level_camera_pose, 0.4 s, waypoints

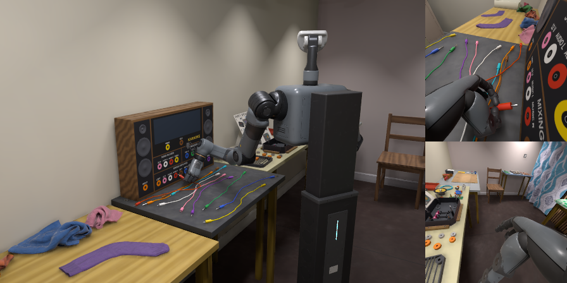R 508 481 2043, -28 89 35, 90 12 42, 71, tips 17 -13 122, 29 105 124, 6 44 75, -13 40 67. L -163 671 1781, -53 80 27, -3 -34 94, 0, tips 16 -37 107, 24 -52 109, 6 -44 67, -13 -42 60. Base. Camera 702, 0 25 97, 100 1 0
R627620761472589535590512542071t500500500i500500500m500500500r500500500 L459668695447580527497466594000t500500500i500500500m500500500r500500500 B500500500

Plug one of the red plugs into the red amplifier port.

Rr501500501 L457668696446580527498466594000t502496498i500504498m500500502r500500502
